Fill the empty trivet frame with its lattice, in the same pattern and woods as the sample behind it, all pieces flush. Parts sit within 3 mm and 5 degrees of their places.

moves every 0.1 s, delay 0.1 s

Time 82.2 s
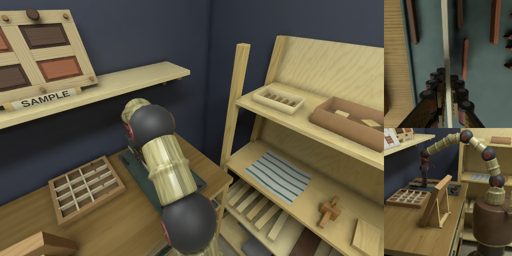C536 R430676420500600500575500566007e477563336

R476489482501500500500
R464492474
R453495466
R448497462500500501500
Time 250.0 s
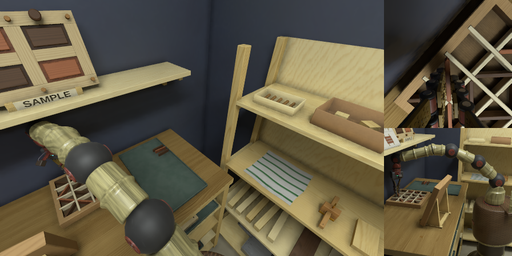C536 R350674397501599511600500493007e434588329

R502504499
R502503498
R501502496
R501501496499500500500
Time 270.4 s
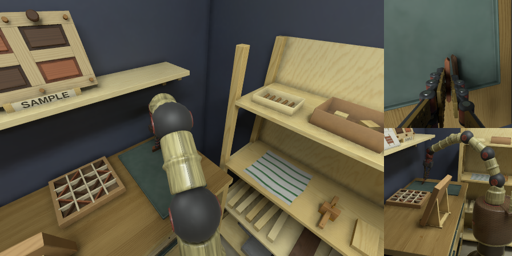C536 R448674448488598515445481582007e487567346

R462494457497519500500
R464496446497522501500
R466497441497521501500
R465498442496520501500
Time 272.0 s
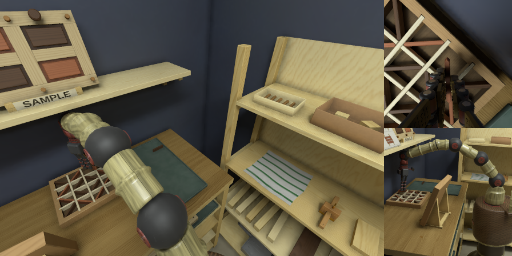C536 R364673406490600502507499600007e446581335

R492499502
hold
R501497500500500501500
hold
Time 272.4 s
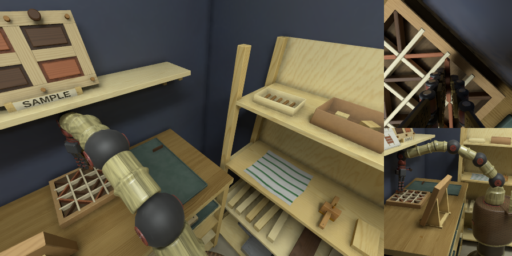C536 R361674407488599501507500600007e445582336

R501499499
R501499499
R501501499
R501503499500499499500
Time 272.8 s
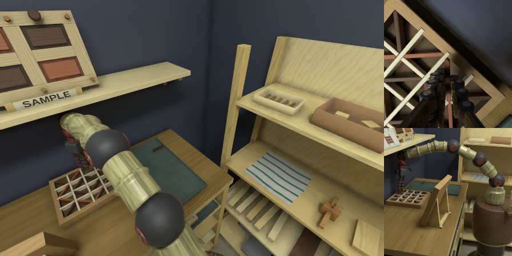C536 R361674407488599501507500600007e445582336

R502504499
R502504499500500500500
R504502498
R504500498
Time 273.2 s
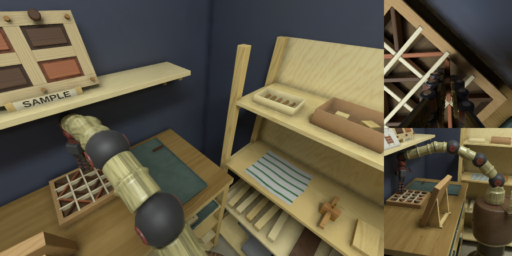C536 R362676407489599501507500600007e445583337

R503500499500500498500
R501502499500500495500
R500503498500500493500
R499505498499500493500
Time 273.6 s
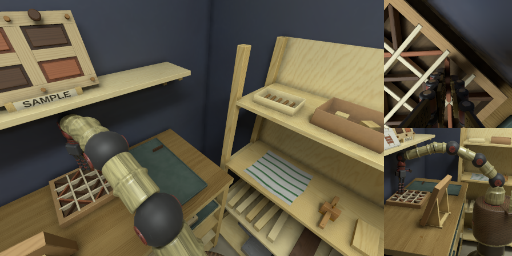C536 R362677407493600501507500600007e444584337

R500505499499500495500
R500505499500500497500
R500502498
R501502498
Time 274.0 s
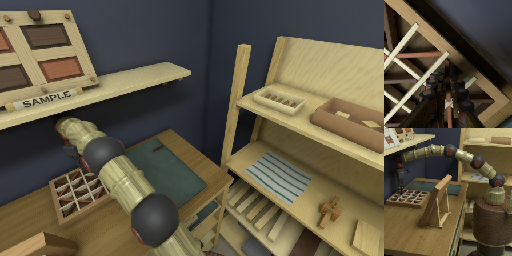C536 R361680407500600500507500600007e440591338

R501503499
R501504499
hold
hold
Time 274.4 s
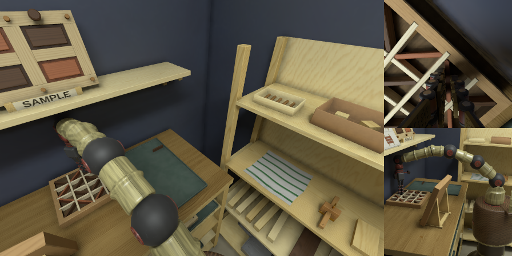C536 R361682407500600500507500600007e439591338

hold
hold
R501498499500500500510
R501499499500500500506
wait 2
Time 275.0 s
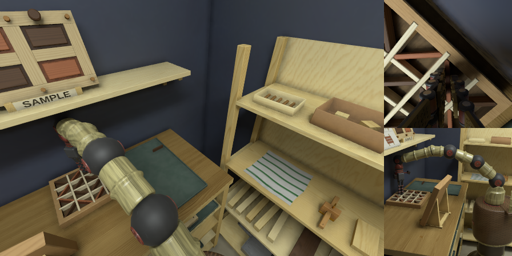C536 R361682407500600500507500600007e439591339

hold
R501493497
R501486497
R505482497
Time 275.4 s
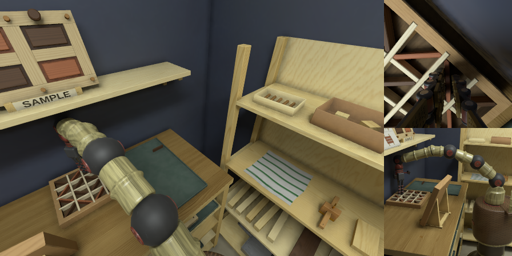C536 R361681407500600500507500600012e440590338

R512484494500499500500
R526489490500497500500
R541490487500496500500
R556491485500494500500
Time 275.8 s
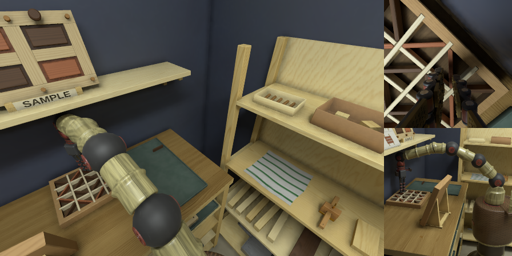C536 R367676405500600500505500600013e444583336

R565493486500493500500
R569497491499491499500
R570499499499489499500
R566499514499488499500
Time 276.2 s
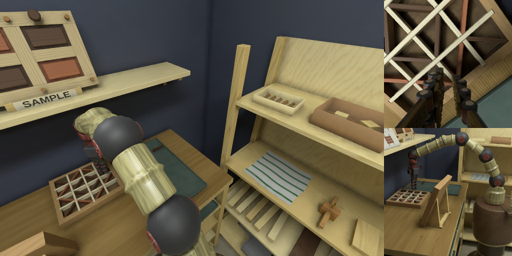C536 R392674400499600501494499600013e460566329

R562498528500486499500
R552499543500484499500
R542500554500484499500
R533500562500484499500
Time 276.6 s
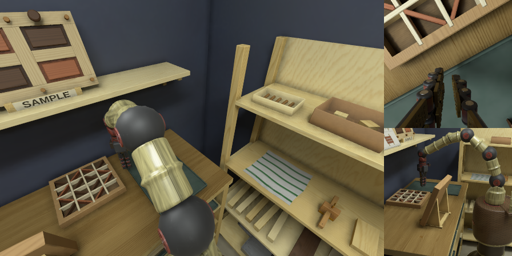C536 R418674411499600500474500596013e472561332

R528499565500484499500
R528498563501484499500
R531498558501484500500
R533500547501485500500
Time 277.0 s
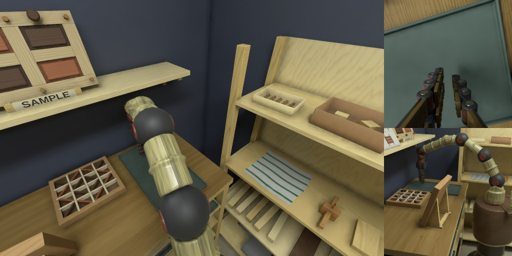C536 R431674438500600499452501587013e475572348

R533505534501488500500
R526508520501491500500
R516509509502495500500
R508507503502498499500
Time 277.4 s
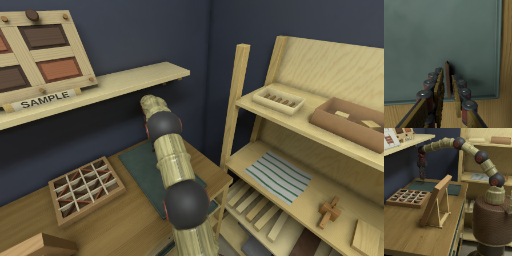C536 R445677454499600499435500576013e480581358

R503503499501499499500
hold
hold
R500498499500500500507
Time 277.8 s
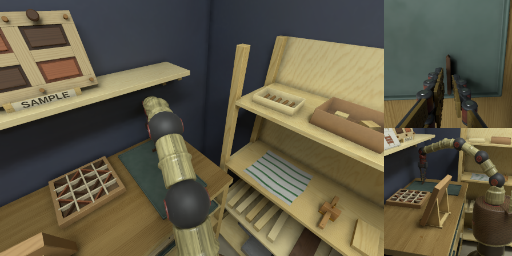C536 R446679454500600500434500576013e481582359

R500502499
R500506498
R500508498
R500506499
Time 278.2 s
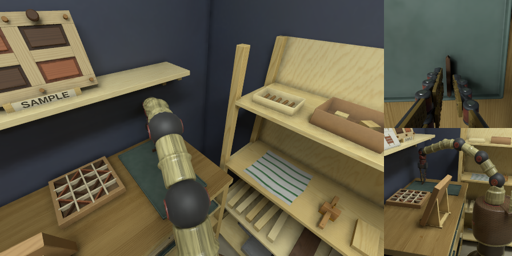C536 R446681454500600500434500575019e480582359

R500506498
R501505498
R501502498
hold
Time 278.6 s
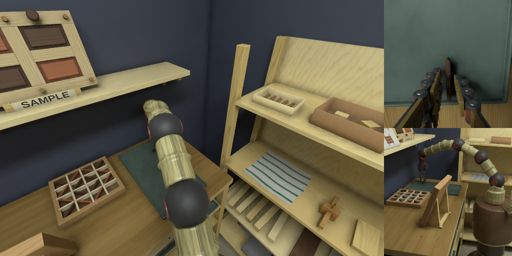C536 R446684454500600500434500575020e480584360

hold
hold
R500498499
R500498499500500500480
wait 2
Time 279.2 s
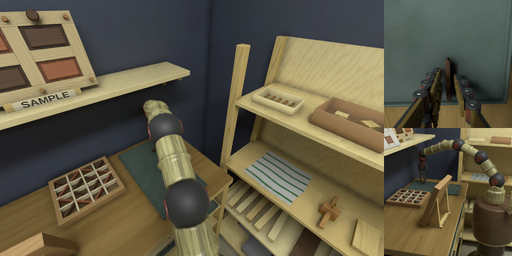C536 R446684455500600500434500576020e480584360

hold
hold
hold
hold
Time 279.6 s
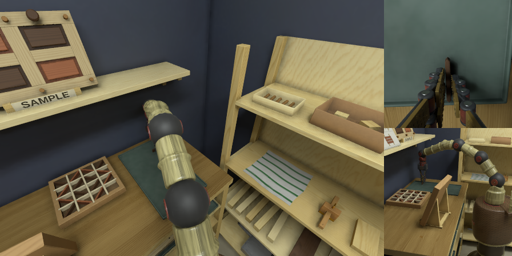C536 R446684455500600500434500575008e480584360

hold
hold
hold
R501494498
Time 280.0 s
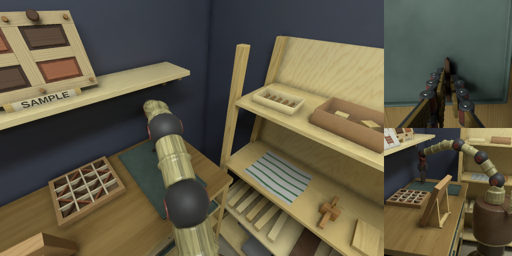C536 R446684455500600500434500576007e480584360

R501488498
R500482499
R500479499
R499480496500501501500
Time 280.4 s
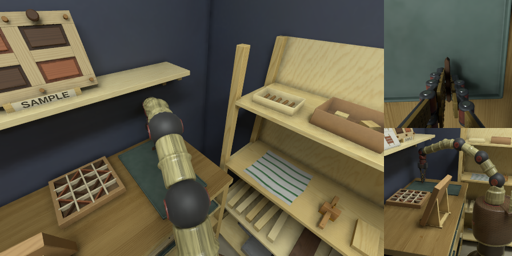C536 R446679455500600500434500576007e480582359

R496483490499502501500
R489487479499506501500
R480490466499510501500
R473493453499514501500
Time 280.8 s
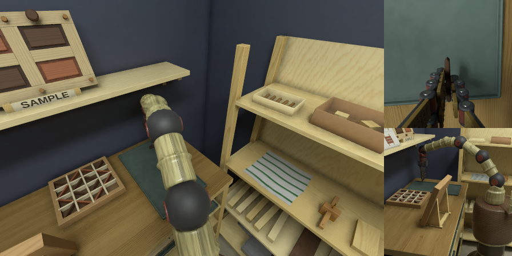C536 R442674448498600499439500580007e480578355

R469495444499516502500
R467497441499518502500
R466498440499519502500
R465499441498518502500
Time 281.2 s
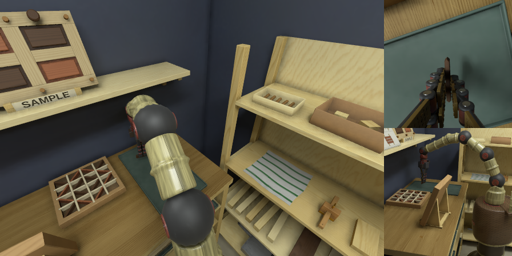C536 R429673426496600499461499592007e477566341

R465498441498518502500
R466498442499518502500
R467498443499517502500
R471498448499515502500
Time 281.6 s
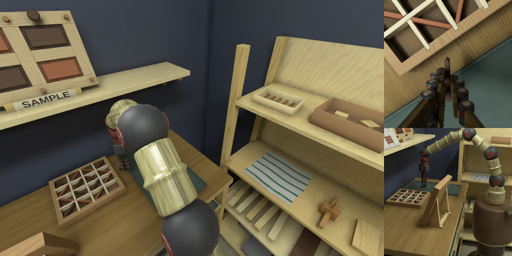C536 R414673401493600500487499599007e475558327

R476499457499513502500
R482500469499510503500
R488502480500506503500
R494502488500504502500
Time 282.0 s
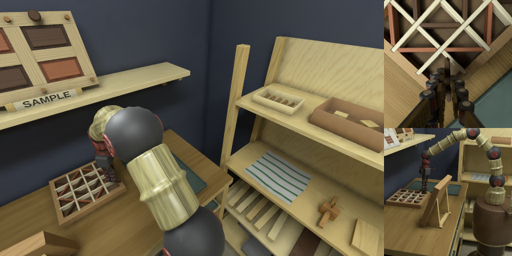C536 R404673385490599501505500600007e474554317

hold
R500498499
hold
hold
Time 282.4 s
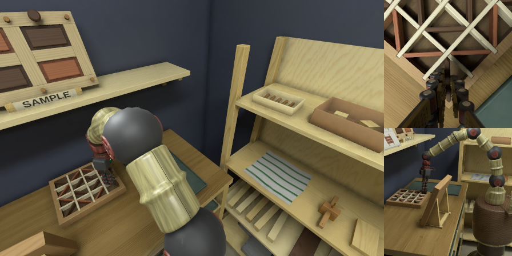C536 R403674383489599501507500600007e473554315

hold
hold
hold
R501498500
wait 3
R500499498
R500502498
R501504498
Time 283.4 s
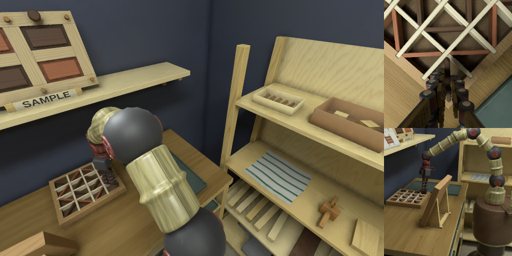C536 R403674383489599501507500600007e473554315

R502504498500500501500
R503502499
R504501499500500500500
R503501499500500498500
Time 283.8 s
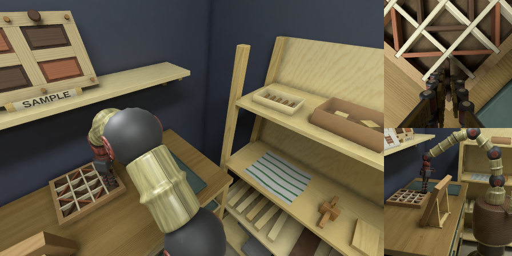C536 R403676383488599501507500600007e473554316

R502502499499500496500
R501504499499500494500
R501505499500500493500
R501506500500500494500
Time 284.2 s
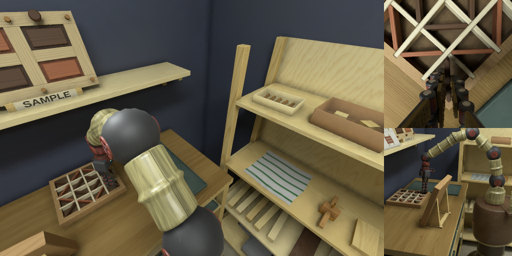C536 R403677383493600500507500600007e471555317

R501505499500500496500
R501505499
R501504499
R501504499
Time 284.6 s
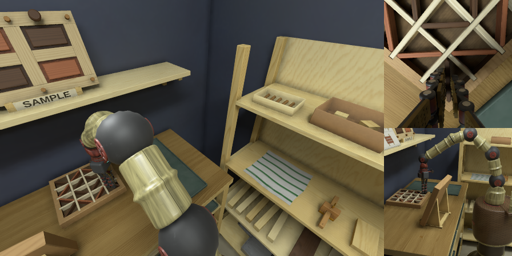C536 R403680383499600501507500600007e468557318

R501504499
R501504499
hold
hold
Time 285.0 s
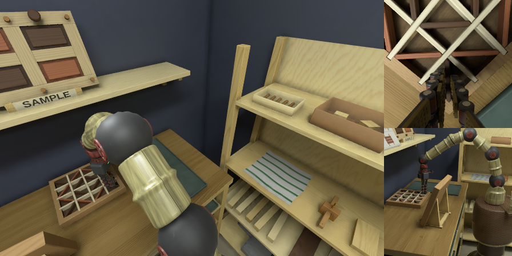C536 R403681383499600500507500600007e467558319

hold
R501498499500500500510
R501498499499500500506
hold
hold
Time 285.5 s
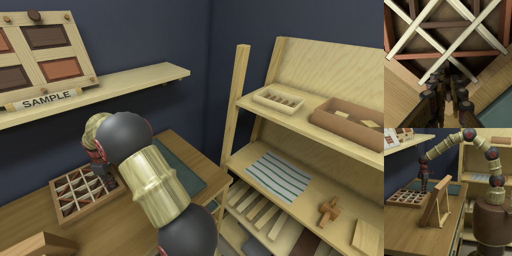C536 R403682382499600500507500600007e467558319

hold
hold
hold
R501496499
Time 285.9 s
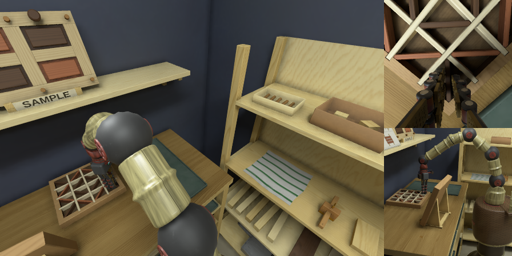C536 R403682383499600500507500600012e467558319

R501490499
R501485499
R501484499
R501489499
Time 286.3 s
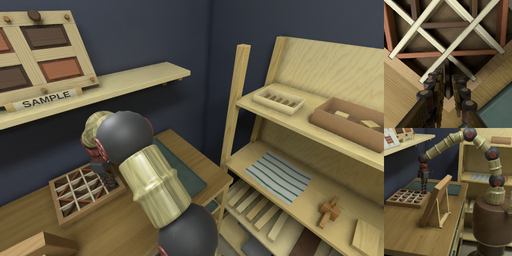C536 R403679382499600500507500600013e468557318

hold
hold
hold
R501497498501500500540
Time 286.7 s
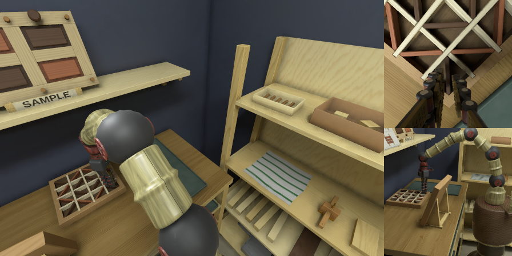C536 R403676383499600500507501600013e469557318

R501489495501500500540
R502479490500500500540
R503465482500500500540
R503455476500500500540
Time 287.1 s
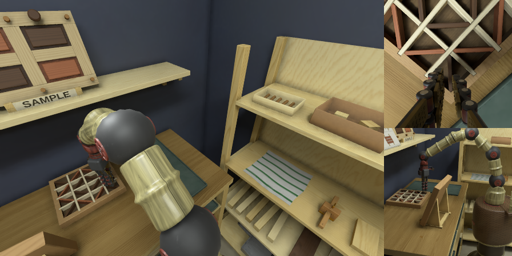C536 R403672381499600500507500600015e470554315

R504454472500500500540
R504461472499500499540
R503474477499500499540
R502485484499500499540
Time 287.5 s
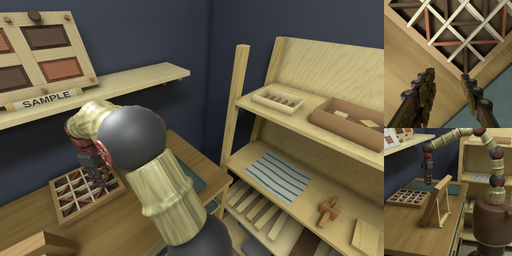C536 R404655370499600501507500600046e478547305

R502493491499500500534
R501497497500500500500
hold
R501499500
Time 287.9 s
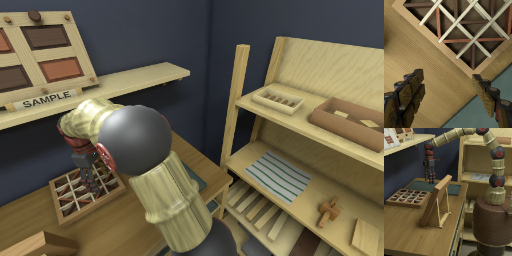C536 R405651365500600500507500600087e480545302

hold
hold
hold
hold
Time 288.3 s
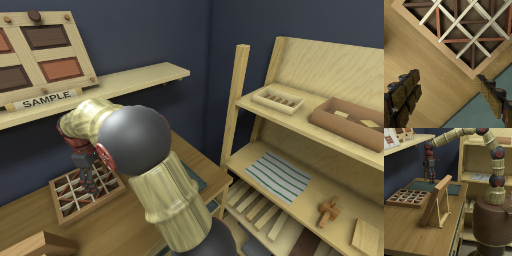C536 R405651366500600500507500600089e480545302

hold
hold
hold
hold
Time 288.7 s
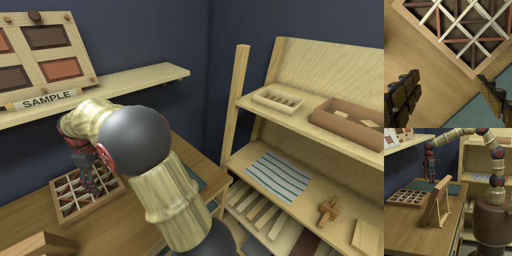C536 R405651366500600500507500600089e480545302

done
